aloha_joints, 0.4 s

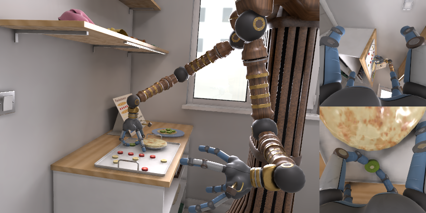R joints 28 60 -106 73 64 -68 6, 687 -101 5, -1 0 -100, 66 75 -1, 38, tips 0 -31 163, 138 0 164, 0 27 162, -136 0 166. L joints 25 -14 64 96 88 -107 131, 239 561 142, 92 -31 -25, 39 62 67, 195, tips 0 110 179, 110 0 179, 0 -110 179, -110 0 179. Torso joints 518. Base. Camera 213 1417 512, 20 -97 -16, -98 -21 5
[0.444, -0.253, 1.119, 1.676, 1.531, -1.861, 2.283, 1.00, 0.000, 0.110, 0.179, 0.110, 0.000, 0.179, 0.000, -0.110, 0.179, -0.110, 0.000, 0.179, 0.487, 1.041, -1.843, 1.266, 1.112, -1.192, 0.097, 0.20, 0.000, -0.031, 0.163, 0.138, 0.000, 0.164, 0.000, 0.027, 0.162, -0.136, 0.000, 0.166, 0.518, 0.000, 0.000, 0.000]

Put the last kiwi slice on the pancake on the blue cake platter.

[0.444, -0.253, 1.119, 1.676, 1.531, -1.861, 2.283, 1.00, 0.000, 0.110, 0.179, 0.110, 0.000, 0.179, 0.000, -0.110, 0.179, -0.110, 0.000, 0.179, 0.504, 1.058, -1.835, 1.311, 1.112, -1.221, 0.114, 0.18, 0.000, -0.029, 0.163, 0.135, 0.000, 0.167, 0.000, 0.025, 0.162, -0.134, 0.000, 0.167, 0.518, 0.000, 0.000, 0.000]
